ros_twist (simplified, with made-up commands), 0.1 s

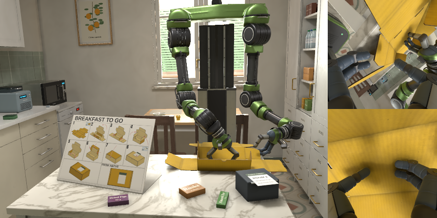R 520 17 863, 1 2 -100, -6 -100 -2, 49, tips 0 -34 130, 12 33 130, -12 32 130. L 393 185 897, 18 -79 -59, 62 -37 69, 48, tips 0 33 130, 12 -32 130, -12 -32 130. Base. Camera 1841 -29 1381, -97 -17 -18, -16 99 -4

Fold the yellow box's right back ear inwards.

right_twist: {linear: {x: 0.000, y: 0.000, z: 0.000}, angular: {x: 0.00, y: 0.00, z: 0.00}}
right_gripper: {position: 0.053}
right_thumb: {thumb_x: 0.000, thumb_y: 0.000, thumb_z: 0.000}
right_index: {index_x: 0.000, index_y: 0.000, index_z: 0.000}
right_middle: {middle_x: 0.000, middle_y: -0.006, middle_z: 0.011}
left_twist: {linear: {x: 0.059, y: -0.022, z: 0.076}, angular: {x: 0.15, y: -0.09, z: -0.18}}
left_gripper: {position: 0.048}
left_thumb: {thumb_x: 0.000, thumb_y: 0.000, thumb_z: 0.000}
left_index: {index_x: 0.000, index_y: 0.000, index_z: 0.000}
left_middle: {middle_x: 0.000, middle_y: 0.000, middle_z: 0.000}
cmd_vel: {linear: {x: 0.000, y: 0.000}, angular: {z: 0.00}}
